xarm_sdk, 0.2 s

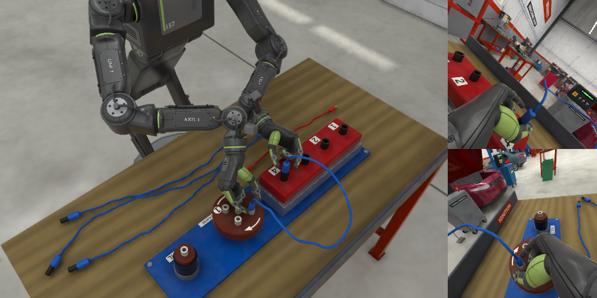R 661 -228 135, 72 14 -67, 1 -98 -19, 16, tips 15 25 124, 15 69 125, 6 44 74, -10 41 66, -21 39 59. L 642 -70 151, 73 -65 -24, -67 -74 -2, 21, tips 15 -20 124, 15 -69 125, 7 -43 72, -10 -40 63, -22 -40 57. Base. Camera 1037 -662 1004, -49 44 -76, 67 75 0
right.set_servo_cartesian([661.3, -228.0, 135.3, -164.0, -45.4, -11.0])
right.set_gripper_position(141)
right.move_thumb(14.7, 25.4, 124.4)
right.move_index(15.0, 69.1, 125.3)
right.move_middle(6.2, 43.5, 74.1)
right.move_ring(-9.6, 40.6, 66.0)
right.move_little(-21.1, 39.2, 59.4)
left.set_servo_cartesian([642.3, -70.4, 150.8, -174.8, -76.3, -47.0])
left.set_gripper_position(186)
left.move_thumb(15.0, -20.3, 124.2)
left.move_index(15.0, -69.5, 125.2)
left.move_middle(6.6, -43.2, 71.8)
left.move_ring(-10.2, -40.4, 63.4)
left.move_little(-22.1, -39.7, 56.9)
base.move(0.0, 0.0, 0.0)

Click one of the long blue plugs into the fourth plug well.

right.set_servo_cartesian([661.2, -227.8, 135.3, -164.0, -45.4, -11.0])
right.set_gripper_position(138)
right.move_thumb(15.0, 25.8, 124.1)
right.move_index(15.1, 68.9, 124.8)
right.move_middle(6.1, 43.7, 74.4)
right.move_ring(-9.7, 40.8, 65.8)
right.move_little(-21.7, 39.2, 58.9)
left.set_servo_cartesian([642.6, -71.9, 151.9, -175.5, -74.2, -46.3])
left.set_gripper_position(158)
left.move_thumb(15.4, -23.5, 124.2)
left.move_index(14.7, -70.1, 124.9)
left.move_middle(6.6, -43.0, 73.3)
left.move_ring(-10.2, -40.2, 65.4)
left.move_little(-21.1, -39.7, 58.5)
base.move(0.1, 0.0, 0.0)
